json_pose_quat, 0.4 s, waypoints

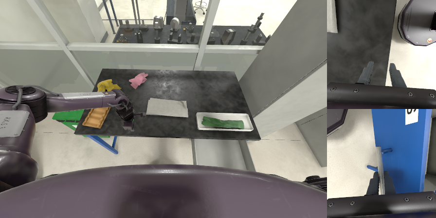R 91 -399 701, 67 0 -74, 74 -3 67, 10. L 446 194 892, 0 0 -100, -100 3 0, 36. Base. Head 0 58. Camera 123 -1 1622, 53 0 -85, 0 -100 0
{"right": {"position": [0.091, -0.399, 0.701], "rotation": [0.249, 0.668, 0.652, 0.259], "gripper": 0.010}, "left": {"position": [0.446, 0.194, 0.892], "rotation": [0.000, 0.697, -0.717, -0.002], "gripper": 0.036}, "base": [0.000, 0.000, 0.000], "head": [0.000, 1.011]}

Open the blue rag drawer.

{"right": {"position": [0.079, -0.398, 0.701], "rotation": [0.248, 0.670, 0.650, 0.259], "gripper": 0.000}, "left": {"rotation": [0.000, 0.697, -0.717, -0.001]}}
